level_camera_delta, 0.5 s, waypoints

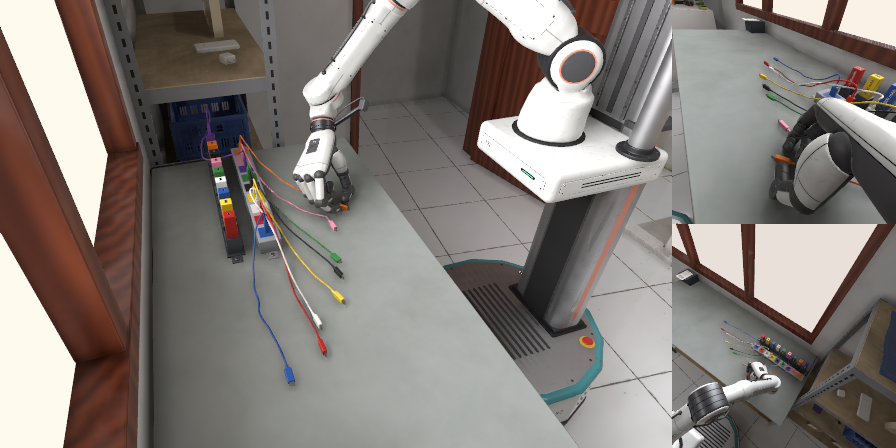R 15 647 918, 39 89 -25, -52 -1 -85, 8, tips 24 46 154, 25 88 157, 9 62 105, -14 57 93, -31 56 85. Base. Camera 651, 0 61 80, 100 0 0

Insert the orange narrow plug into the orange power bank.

R500507500500500500501t500500501i500500500m500500500r500500501l500500500 B500500500
